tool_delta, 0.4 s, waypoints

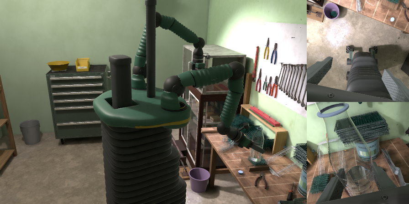R 593 727 1242, 84 53 11, 13 0 -99, 55. L 281 446 1579, 0 100 -1, 26 -1 -97, 110. Base. Camera 1021, 0 34 94, 100 0 0

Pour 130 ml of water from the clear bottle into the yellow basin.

R570463448509500495498 L500500500500500500500 B500500500
